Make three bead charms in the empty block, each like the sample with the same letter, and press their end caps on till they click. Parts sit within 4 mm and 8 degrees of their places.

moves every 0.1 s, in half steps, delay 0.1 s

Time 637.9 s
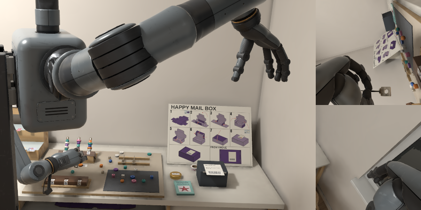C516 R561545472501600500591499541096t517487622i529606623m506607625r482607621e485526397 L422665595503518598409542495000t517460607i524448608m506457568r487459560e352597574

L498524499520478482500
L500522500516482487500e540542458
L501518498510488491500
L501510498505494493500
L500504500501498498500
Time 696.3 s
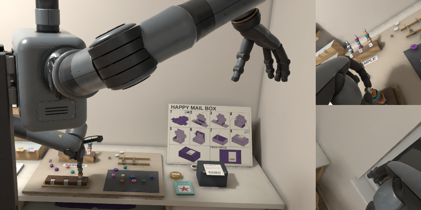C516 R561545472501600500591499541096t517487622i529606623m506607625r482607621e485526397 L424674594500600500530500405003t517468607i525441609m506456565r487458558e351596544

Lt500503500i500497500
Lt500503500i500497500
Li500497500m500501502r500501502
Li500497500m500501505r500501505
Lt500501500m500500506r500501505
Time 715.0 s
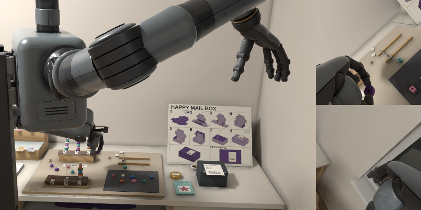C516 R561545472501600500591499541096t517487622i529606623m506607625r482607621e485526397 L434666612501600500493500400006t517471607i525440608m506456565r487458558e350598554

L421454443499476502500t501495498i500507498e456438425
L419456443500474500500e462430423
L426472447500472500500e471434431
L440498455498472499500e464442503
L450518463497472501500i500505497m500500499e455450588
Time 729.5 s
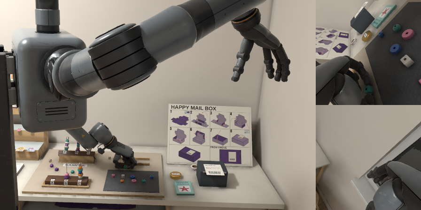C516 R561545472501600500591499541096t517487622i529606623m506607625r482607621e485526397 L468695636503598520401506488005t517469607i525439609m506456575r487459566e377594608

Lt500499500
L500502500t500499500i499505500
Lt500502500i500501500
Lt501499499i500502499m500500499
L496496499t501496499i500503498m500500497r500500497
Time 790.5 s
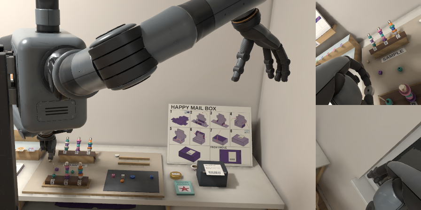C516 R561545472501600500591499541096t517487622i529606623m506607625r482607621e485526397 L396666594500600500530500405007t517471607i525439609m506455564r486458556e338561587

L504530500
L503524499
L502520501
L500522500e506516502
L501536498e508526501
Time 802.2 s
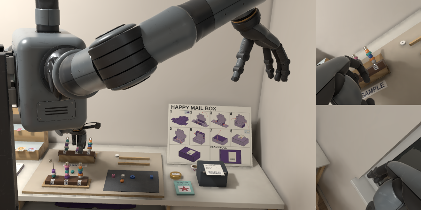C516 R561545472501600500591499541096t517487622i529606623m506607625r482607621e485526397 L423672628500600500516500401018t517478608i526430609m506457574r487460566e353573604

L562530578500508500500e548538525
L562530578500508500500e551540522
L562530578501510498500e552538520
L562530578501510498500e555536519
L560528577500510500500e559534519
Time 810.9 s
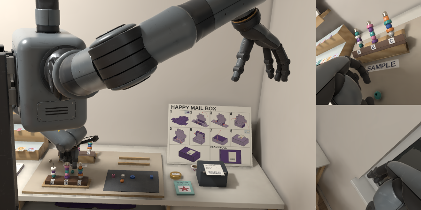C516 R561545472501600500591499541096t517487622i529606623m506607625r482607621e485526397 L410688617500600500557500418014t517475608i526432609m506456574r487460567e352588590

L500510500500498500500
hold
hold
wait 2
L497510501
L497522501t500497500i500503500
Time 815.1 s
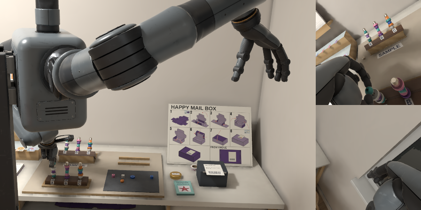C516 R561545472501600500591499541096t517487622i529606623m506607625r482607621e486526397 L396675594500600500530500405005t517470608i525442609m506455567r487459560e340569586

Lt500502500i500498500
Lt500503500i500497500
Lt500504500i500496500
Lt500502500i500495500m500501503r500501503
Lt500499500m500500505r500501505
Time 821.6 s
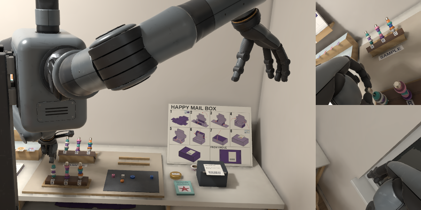C516 R561545472501600500591499541096t517487622i529606623m506607625r482607621e485526397 L396670594500600500530500405001t517467607i525444608m506455563r487458556e339565586

L500512500
hold
hold
L502500501
hold
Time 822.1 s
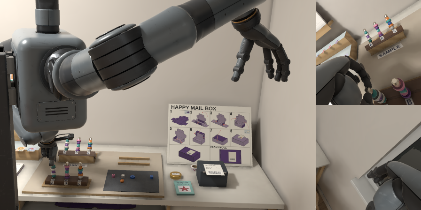C516 R561545472501600500591499541096t517487622i529606623m506607625r482607621e485526397 L396672594500600500530500405001t517467607i525444608m506455563r487458556e339567586

L500500500
Lt502496499i500504498r500499500
L500502500t501499499i500502499r500499500
Lt500501500i500499500r500501500
Lt500501500i500499500r500501500
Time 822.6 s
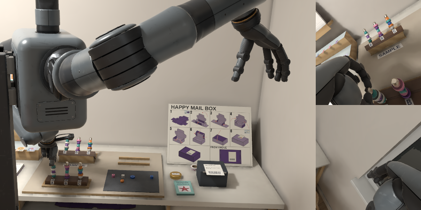C516 R561545472501600500591499541096t517487622i529606623m506607625r482607621e485526397 L396673594500600500530500405002t517468607i525443609m506455563r486457556e339567586

Lt500502500i500498500
Lt500502500i500498500
Lt500503500i500497500
Li500496500m500501502r500500502
Lt500501500m500501505r500501505
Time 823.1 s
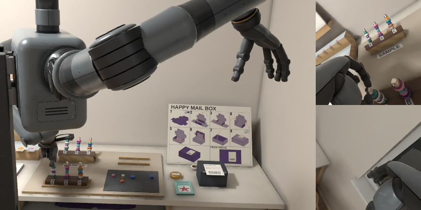C516 R561545472501600500591499541096t517487622i529606623m506607625r482607621e485526397 L396673594500600500530500405007t517471607i525440609m506455563r487458556e339567586

Lm500500506r500501507
L500498500t501498500i500503500m500500510r500501508
L499484497t500495500i499505500e499486508
L497470497e496474509
L497478497i500505500m500500501e496480505
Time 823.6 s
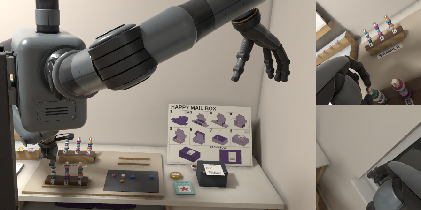C516 R561545472501600500591499541096t517487622i529606623m506607625r482607621e485526397 L396670593500600500530500405003t517468607i525441609m506456575r487460566e339564587

Lt500498500i499505500
L500498500t500498500i499505500
Lt500497500i499505500
Lt500496500
L500502500t500496500
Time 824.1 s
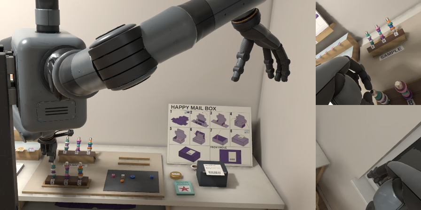C516 R561545472501600500591499541096t517487622i529606623m506607625r482607621e486526397 L396668593500600500530500405000t517464607i524448609m506456575r487459566e338563587

L500510500t500496500
L500520500t500496500
L500528500t501500499i500502499
L498536499500500500500t501498499i500504498m500500499r500500499
L496536499t501496499i500506498m500500497r500500497
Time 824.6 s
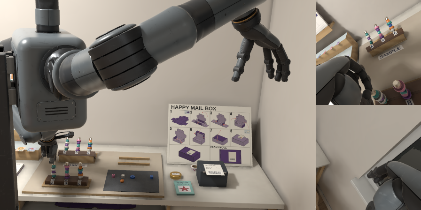C516 R561545471501600500591499541096t517487622i529606623m506607625r482607621e486526397 L397671593501600501530501405000t517461605i524450607m506456575r487459566e339566586

L494528500
L493510502m500500497r500500497
L492492503t501495500m500500497r500500498e501488509
L497488503t501499501i500500501m500500499r500500499
L500486500t501505501i501491501m500500502r500500503
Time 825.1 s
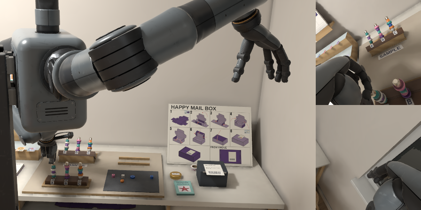C516 R561545472501600500591499541096t517487622i529606623m506607625r482607621e485526397 L396670593500600500530500405000t517461606i524451608m506456570r487459562e339564587

Lt500510501i501486501m500500504r500500504
Li501488501m500500504r500500504
hold
hold
Li500499500
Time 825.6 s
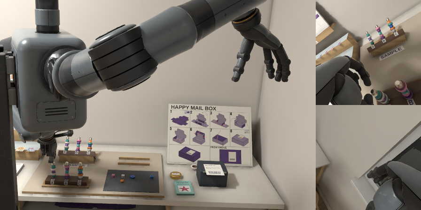C516 R561545472501600500591499541096t517487622i529606623m506607625r482607621e485526397 L396668593500600500530500405007t517470607i525437609m506456575r487460567e338563587

hold
L502500501
L503502503
L503512503
L501526503
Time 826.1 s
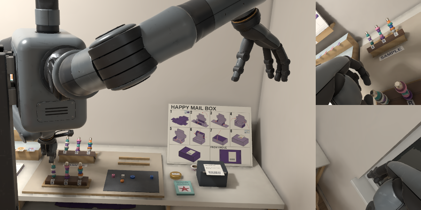C516 R561545472501600500591499541096t517487622i529606623m506607625r482607621e485526397 L396669594500600500530500405008t517471607i525436609m506456575r487459567e339564587

L501526503
hold
L500502500
Lt501497500i500503500
Lt500495500i499505500
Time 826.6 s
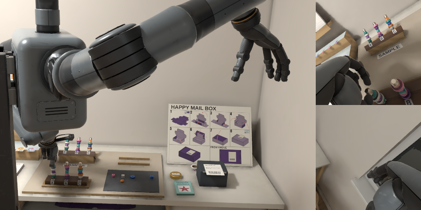C516 R561545472501600500591499541096t517487622i529606623m506607625r482607621e485526397 L396673594500600500530500405008t517471607i525436609m506456575r487459567e339567586

hold
Li500505500
Lt500503500i500501500
Lt501501499i500502499m500500499r500500499
Lt501497498i500503497m500500497r500500497
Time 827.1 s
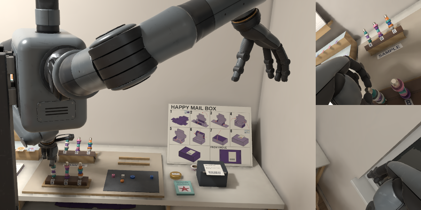C516 R561545472501600500591499541096t517487622i529606623m506607625r482607621e485526397 L396673594500600500530500405003t517468607i525442609m506456575r487459567e339567586

Lt501494498i500504497
Lm500500497r500500497
L500494500t501495499i500505499m500500497r500500497
L500490500m500500497r500500497
Lt501495498m500500497r500500497
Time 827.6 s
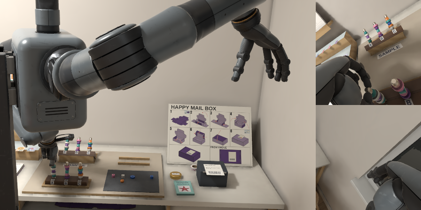C516 R561545472501600500591499541096t517487622i529606623m506607625r482607621e485526397 L396672594500600500530500405001t517467607i525443608m506456570r487459562e339566586

Lt501494498i500506498m500500497r500500497
Lm500500497
Li500506497m500500497r500499497
hold
L500504500m500500497
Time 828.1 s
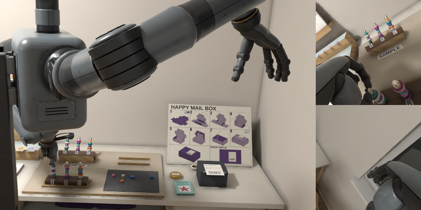C516 R561545472501600500591499541096t517487622i529606623m506607625r482607621e485526397 L397672594500600500530500405001t517467607i525443609m506456566r487459558e339566586

L500510500t501495498i500504498m500500499
Lt500498499i500502499
L500504500t500501500i500499500m500500502r500500501
Lt500502500i500499500
L500502500t500502500i500498500m500500501
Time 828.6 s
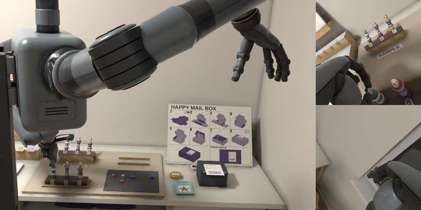C516 R561545472501600500591499541096t517487622i529606623m506607625r482607621e485526397 L396673594500600500530500405002t517468607i525442609m506456565r487458557e339567586

Lt500503500i500497500
Lt500504500i500495500
Li500495500m500500502r500501502
L500496500t500501500m500501505r500501505
L500478500t501505500i501493500m500500506r500501506e500482511
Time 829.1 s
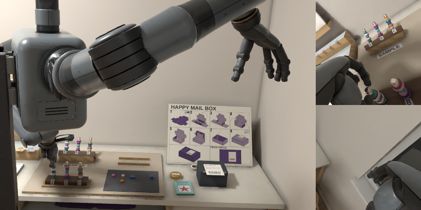C516 R561545472501600500591499541096t517487622i529606623m506607625r482607621e485526397 L396673594500600500530500405009t516472607i525437609m506456567r487459559e339567586

L497460501t501507501i501492500m500500506r500500506
L486452509m500500504r500500504
L474450516t500503500m500500503e510424547
L462462521e549410599
L446488533e578418612
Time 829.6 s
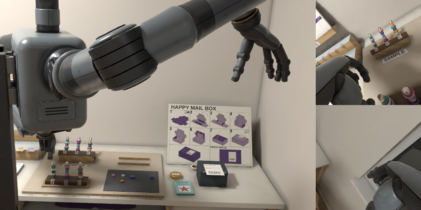C516 R561545472501600500591499541096t517487622i529606623m506607625r482607621e486526397 L393662596501600500530500405020t517478608i526429609m506456574r487460566e343550598

L443506540e569440581
L455514532499500502500e538470539
L473512515
L488506504
hold
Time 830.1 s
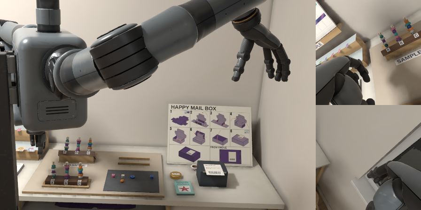C516 R561545472501600500591499541096t517487622i529606623m506607625r482607621e486526397 L382663603500600500530500405020t517478607i526428609m506456575r487460566e352542609

hold
hold
hold
hold
hold
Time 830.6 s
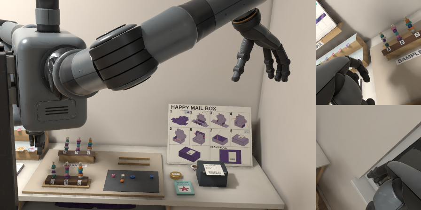C516 R561545472501600500591499541096t517487622i529606623m506607625r482607621e486526397 L382663603500600500530500405020t517478607i526428609m506456575r487460566e352542609

hold
L500500500
hold
hold
hold
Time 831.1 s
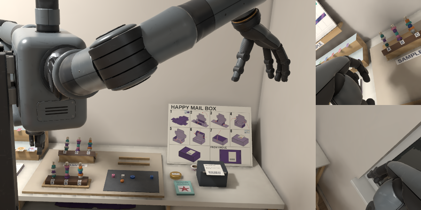C516 R561545472501600500591499541096t517487622i529606623m506607625r482607621e486526397 L382663603500600500530500405020t517478607i526428609m506456575r487460566e352542609

hold
hold
hold
hold
hold
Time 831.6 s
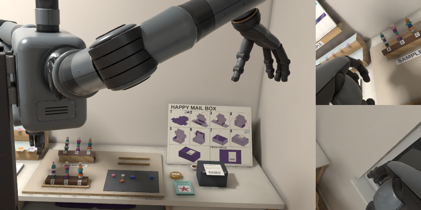C516 R561545472501600500591499541096t517487622i529606623m506607625r482607621e486526397 L381663603500600500530500405020t517478607i526428609m506456575r487460566e352542609

done
